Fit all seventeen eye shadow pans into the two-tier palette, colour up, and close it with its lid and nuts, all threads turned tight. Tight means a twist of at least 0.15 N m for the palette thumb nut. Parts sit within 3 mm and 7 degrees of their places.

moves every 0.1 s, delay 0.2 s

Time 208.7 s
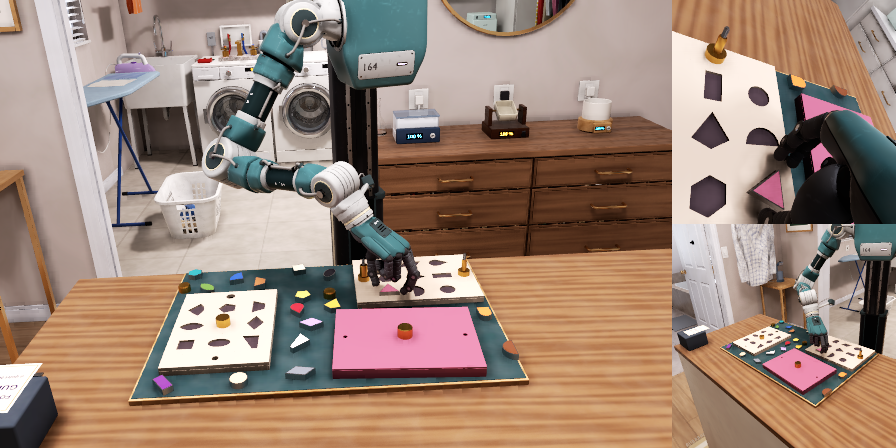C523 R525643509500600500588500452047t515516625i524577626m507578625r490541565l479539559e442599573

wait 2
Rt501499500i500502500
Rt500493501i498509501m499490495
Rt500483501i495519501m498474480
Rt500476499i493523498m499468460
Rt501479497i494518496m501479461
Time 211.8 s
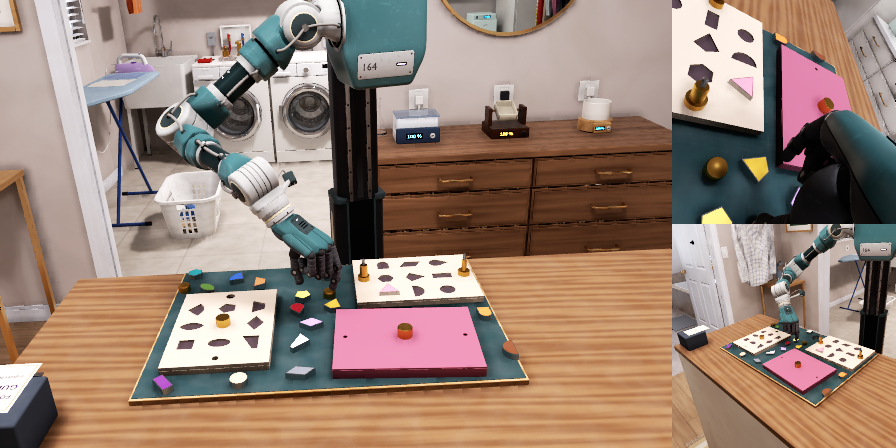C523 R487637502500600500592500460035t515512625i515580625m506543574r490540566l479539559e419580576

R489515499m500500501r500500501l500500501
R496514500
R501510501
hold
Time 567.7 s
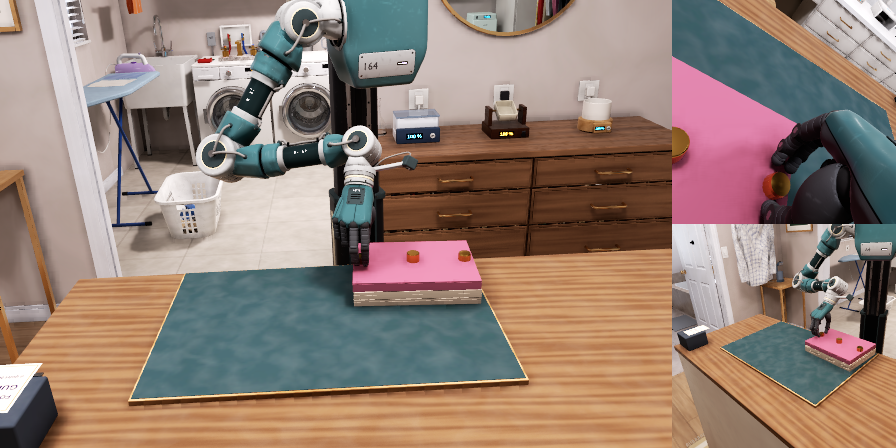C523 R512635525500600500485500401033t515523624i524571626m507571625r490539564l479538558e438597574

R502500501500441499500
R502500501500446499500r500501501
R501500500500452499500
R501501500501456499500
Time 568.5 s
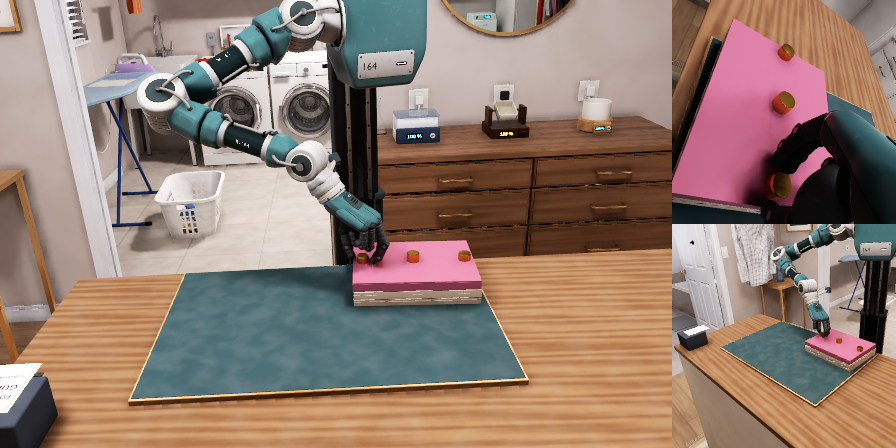C523 R511635526499600500596502472033t515523624i524571626m507571625r490540566l479539559e416562558

R502500500501460499500
R502500501501458499500
R502500501500451500500
R502501501500444500500
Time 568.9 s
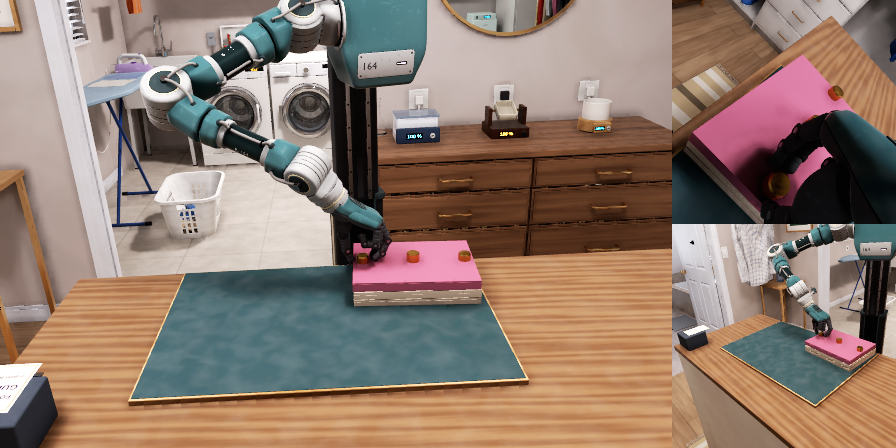C523 R511636526498600501596501527033t515523624i524571626m507571625r490540566l479539559e420557548

R502501500500441500500e537507467
R501501500500440500500
R500501501500440501500
R500501501500443501500
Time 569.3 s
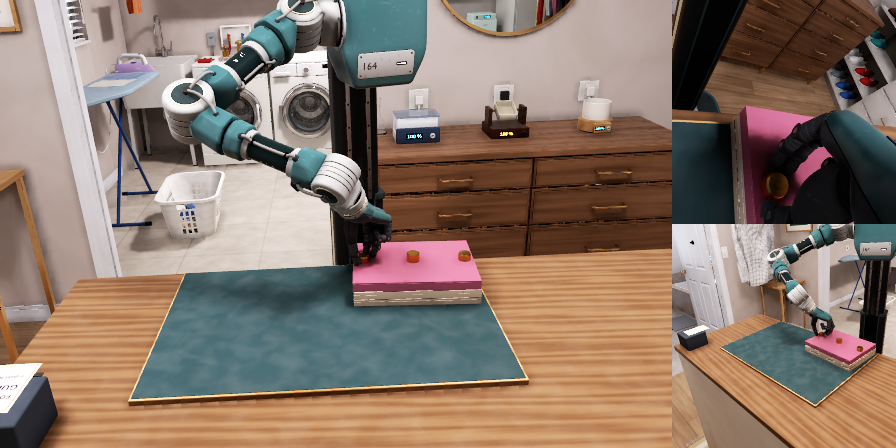C523 R511635525499600500548501587033t515523624i524571626m507571625r490540566l479539559e433562537

R500501501499453501500e531497480
R500501501499464501500
R500501501499473501500
R500501501500482501500
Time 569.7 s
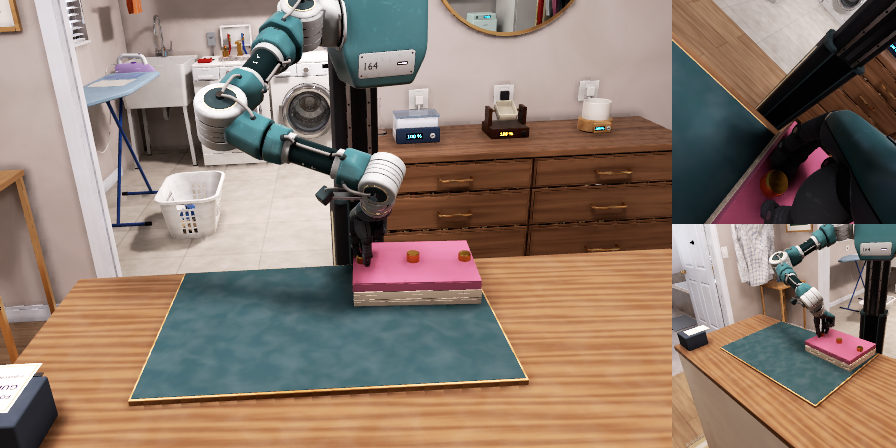C523 R511635525499600499477500597033t515523624i524571626m507571625r490540566l479539559e449563527

R501500501500491500500
R501501501
hold
hold
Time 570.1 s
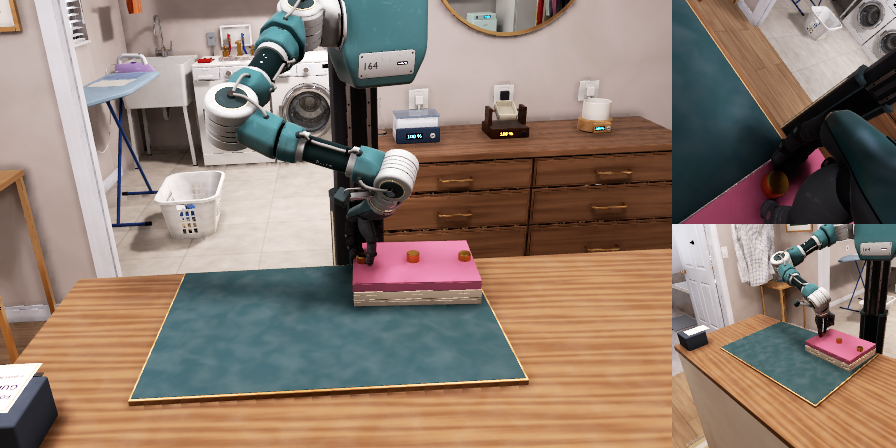C523 R510635525499600499455500590033t515523624i524571626m507571625r490540566l479539559e454563524

R500501501t500503500i499495500m500496500
Rt500504500i499494500m500495500
Rt500504500i500494500m500495500
R500500501t500504500i500493500m500495500
Rt500504500i500494500m500495500
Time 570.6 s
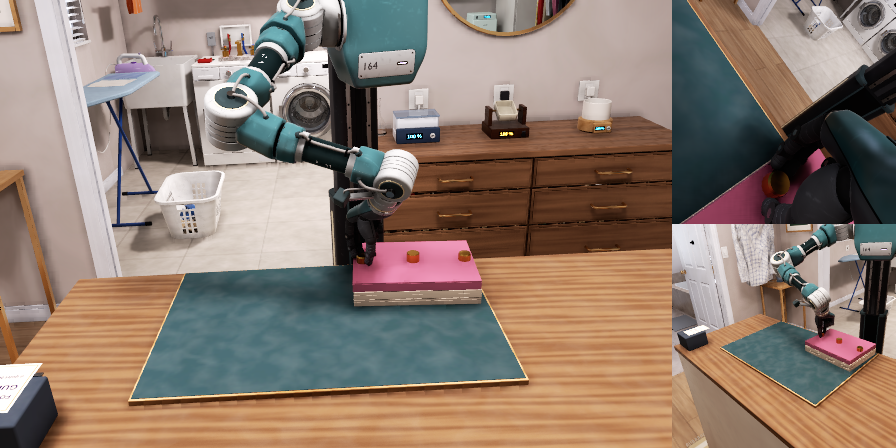C523 R510635525498600499456500590026t515526624i523566626m507567625r490540566l479539559e454563525

R500500501500502500500i500493499m500495500
R501501501500513500500t500499500i500498499m500494500
R501501501500527500500t501511497i499492497m499495497r500500499
R501501501500542500500t502524491i497487495m499489494r500500497l500500498
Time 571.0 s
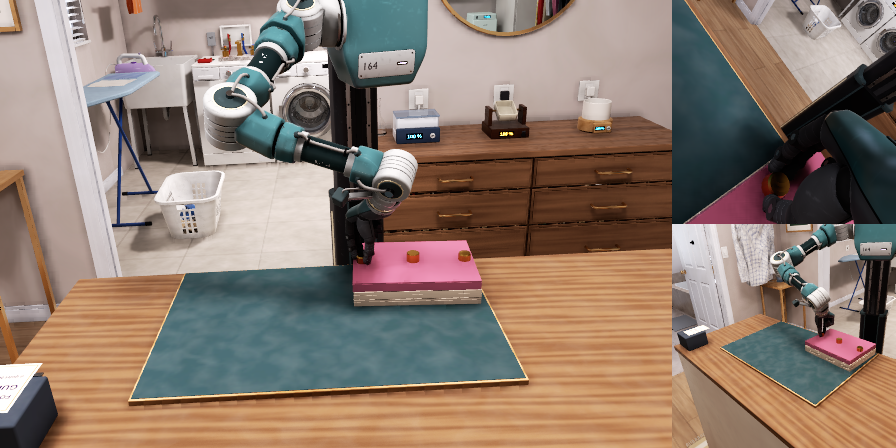C523 R510635525498600500458500591019t515528624i524561626m507563626r490540566l479539559e453563525

R501501500499553500500t504534486i497483493m499485492e464496519
R501500501500558500500t503525491i497487495m499489495r500500497l501500497
R501500501500559500500t503523492r500500497
R501500501500560500500t504526490i497486495m499488494l501501498e458488531
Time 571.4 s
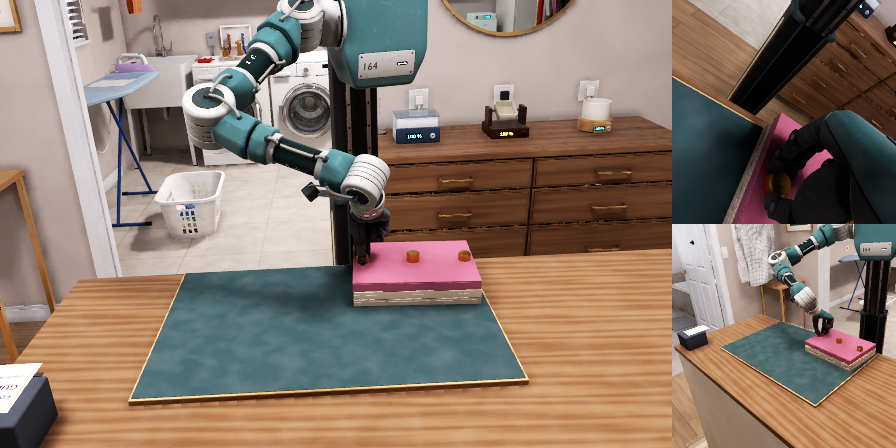C523 R510636525498600499521501598015t515531624i525560625m507562625r490540563l479539557e443563530

R501500501499558500500t505529488i497484494m500486494r500500497l500500498
R501500500499551500500t505531487i497483494m500485493l500500498
R501499501499542499500r500501497l500500498
R501499501499532499500l500501498
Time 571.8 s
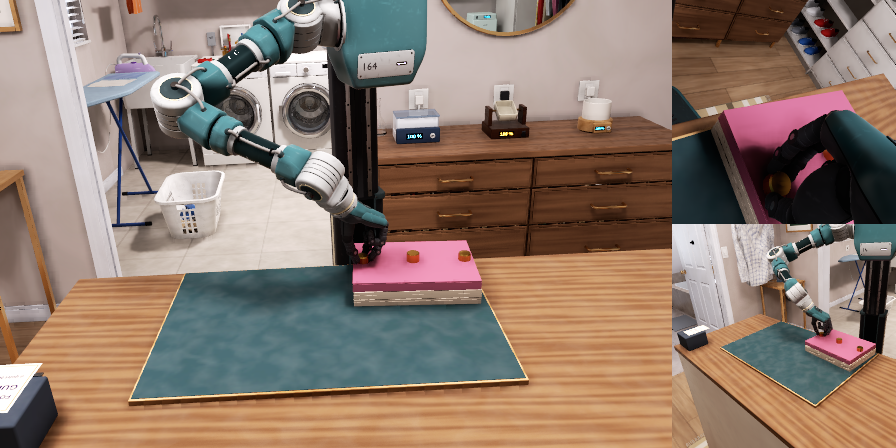C523 R510636526498600501586502550015t514531624i525559625m506562625r490540560l479540555e427560541

R501500501500525500500t505528489i496485494m499487494r500501498l500501498
R502500500500522500500t505526489i496486494r500501498l500501498
R502500501500522500500t505522492i497489495m499490495
R501499500500522500500m500490496r500501499l500501499
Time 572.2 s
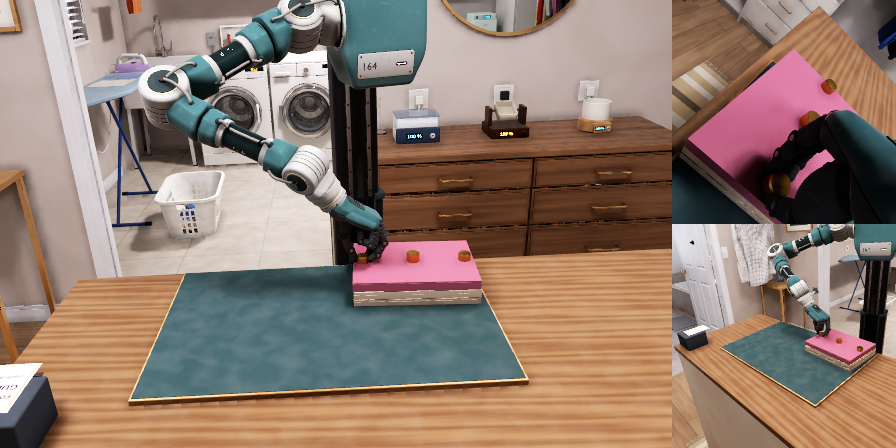C523 R511636526499600501600501508015t514531624i525559626m506562625r490541558l479540552e419557549

R501499500500522500500r499501499
R501499500500522500500t505522492i497488496
R501499501499522500500
R502499501500522501500
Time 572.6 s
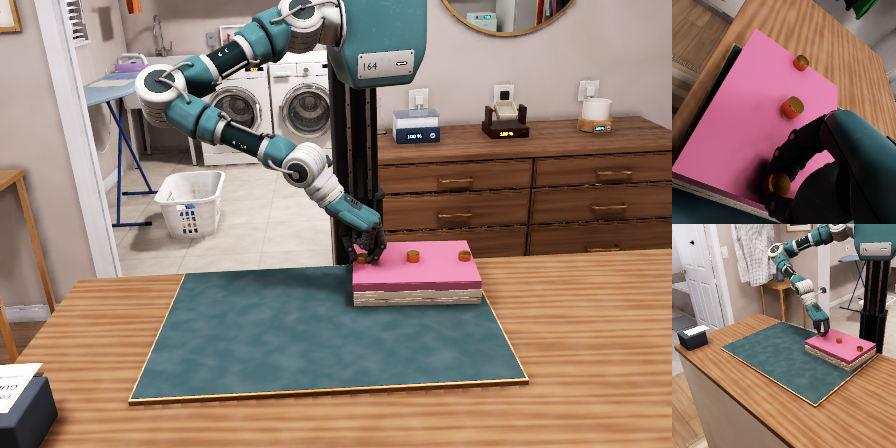C523 R511636526499600501597501477015t514530624i525559625m506562625r490542556l478542551e417557553

R502500501500522501500
R502500500500522500500t506523491i497487495m499489495r500501500
R502499500500522500500t507527489i497486494m499487494
R502499500500522500500t508530487i496484493m499486493
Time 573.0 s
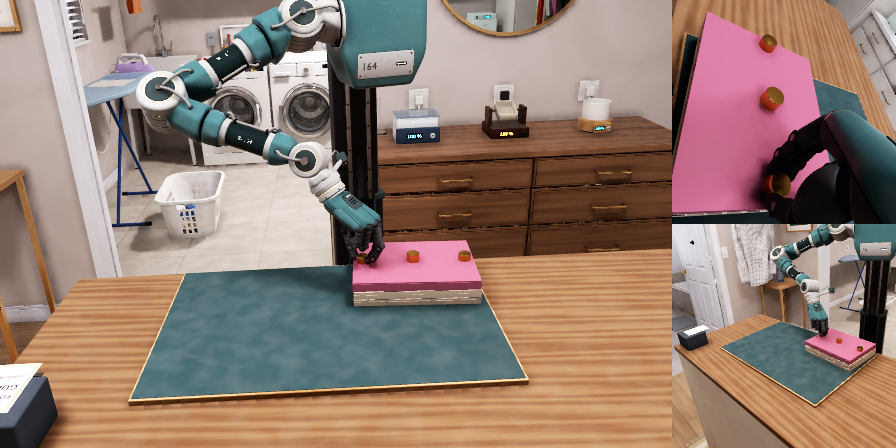C523 R511636526499600501586501448015t513530624i524559625m506562625r490542556l478542551e416561557

R502499500500522500500t508531486e503510504
R501499500500522500500m500485493
R501499500500522501500t509531487
R501499500500522501500
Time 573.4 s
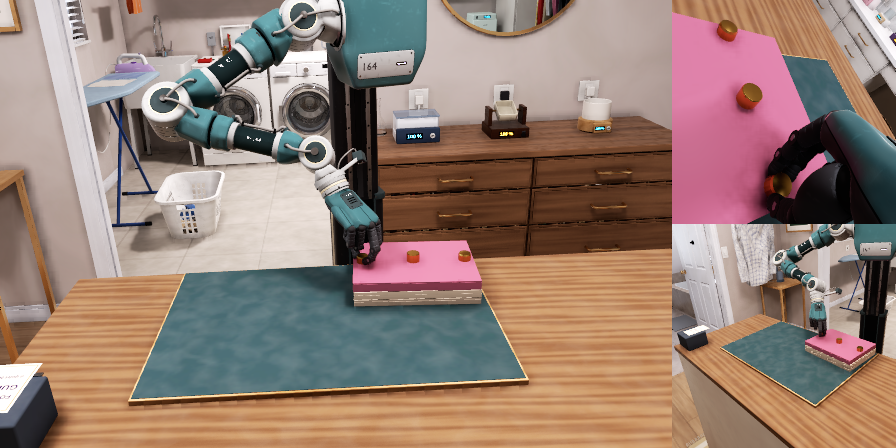C523 R512636526500600501566501425014t512531623i524558625m505562625r490543556l478542551e417566560

R501499500500521500500
R500499500500517500500t512531487m499484492
R500499500500511501500
R500499500500508501500t514531487
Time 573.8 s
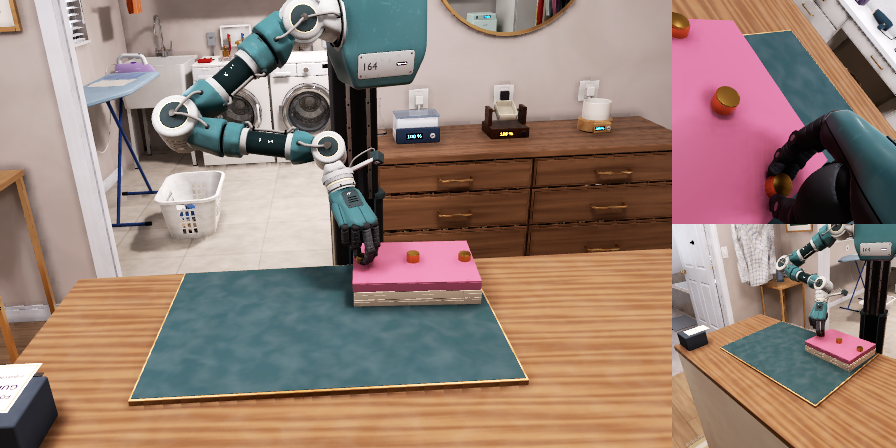C523 R512635526501600500541500409014t510531623i524558625m507563625r490543556l478542551e420574562

R500499500500508500500
R500499500500508500500t515531486
R501501501500498500500
hold
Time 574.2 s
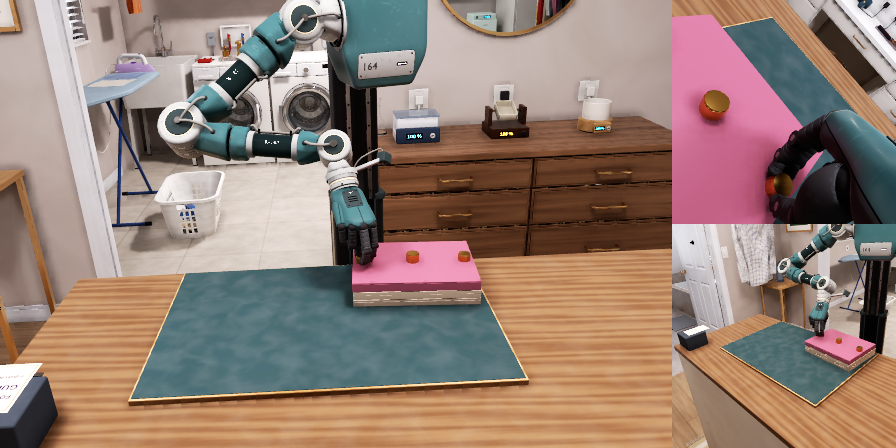C523 R512635526501600500530500404014t510531623i524558625m507563625r490543556l478542551e422577563

hold
Rt515532486
hold
R501500500500502501500
R501500500500505501500
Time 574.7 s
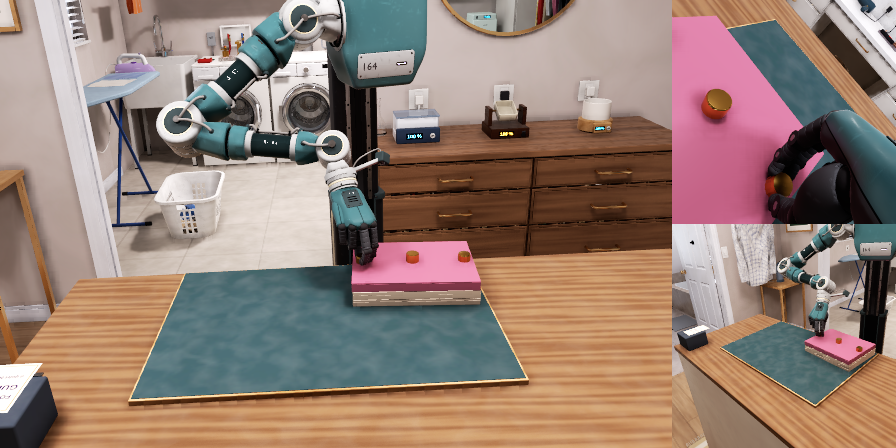C523 R512636526501600500533500406014t511531623i524558625m506562625r490543556l478542551e422577563

R501500500500509500500t516532486m499483492
R501501500500510500500
R501501500500510500500
hold
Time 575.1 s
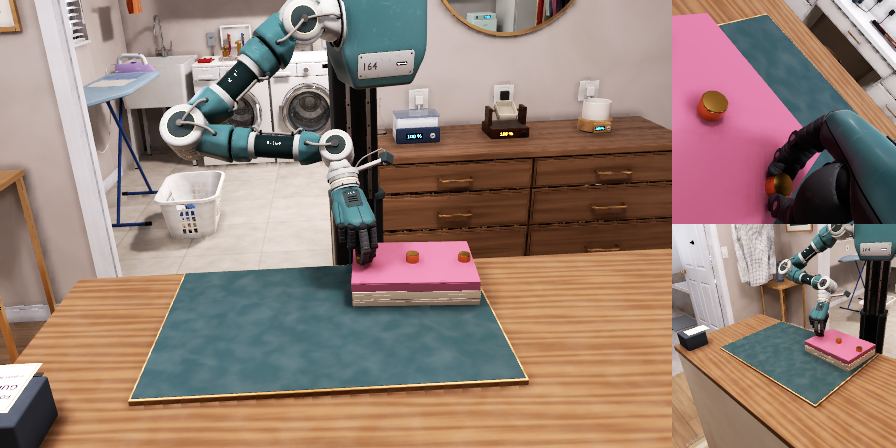C523 R512636526501600500526500403014t511531623i524558625m506562625r490543556l478542551e423579564

R501501500500498500500t517532485m499483491
hold
hold
hold
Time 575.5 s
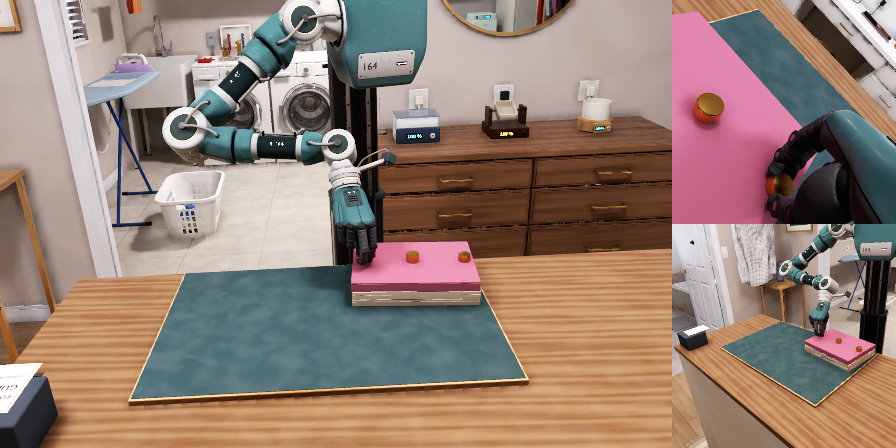C523 R512636526501600500523499403015t512531624i524558625m506562625r490543556l478542551e424580564

hold
Rt512524491i498489496m499488494
Rt504507499i499497499m500496499
Rt500499500i500501500m500501500
Rt500499500i499502500m500501500
Rt501499500i500502500m500502500
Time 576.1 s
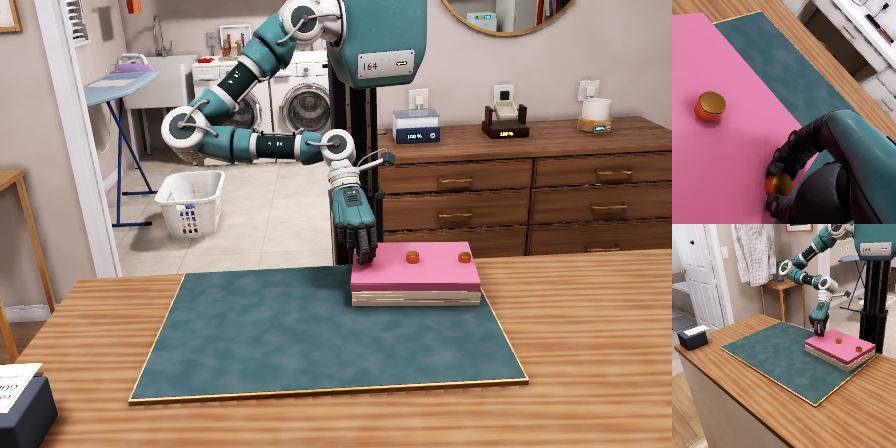C523 R512635526501600500524499403016t512530624i524558625m506563625r490543556l478542551e424580564

Rt501498500i500502500m500502500
Rt502495500i500508500m500506500r500499502l500499501
Rt503489500i500516500m500511500l500499504
Rt502486500i499520500m500515500r500498506l500499503
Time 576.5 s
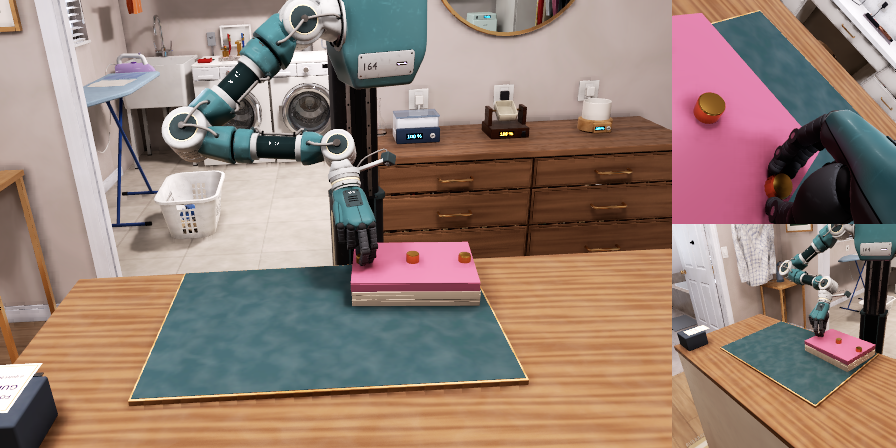C523 R512635526501600500523499403022t512527624i524561625m506566625r490543556l478542551e424580564

Rt501484500i500518500m500517500r500499504l501499505
Rt500484500i500516500m500518500
Rt500486500i500514500m500515500r500500502l500500503
Ri500509500m500508500r500500502l500500502
